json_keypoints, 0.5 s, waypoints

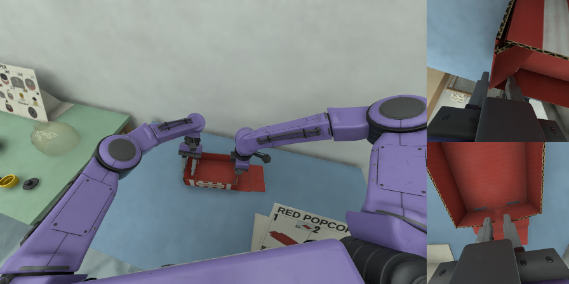R 435 -168 66, 1 0 -100, 97 -25 1, 22. L 459 55 64, -62 25 -74, -25 -96 -11, 33. Base. Head -8 52. Camera 122 -11 686, 61 -9 -79, -14 -99 0
{"right": {"points": [433.4, -168.6, 186.2, 414.8, -162.9, 65.9, 455.5, -173.4, 66.5]}, "left": {"points": [533.1, 24.4, 153.7, 452.2, 29.1, 61.3, 465.7, 80.1, 67.3]}, "base": [0.0, 0.0, 0.000], "head": [-0.140, 0.908]}

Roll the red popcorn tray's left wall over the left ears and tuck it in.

{"right": {"points": [436.1, -168.2, 177.4, 415.0, -163.0, 57.4, 457.4, -174.1, 57.5]}, "left": {"points": [535.7, 26.1, 138.9, 454.6, 32.4, 46.9, 468.0, 83.0, 53.6]}, "base": [0.0, 0.0, 0.001], "head": [-0.138, 0.907]}
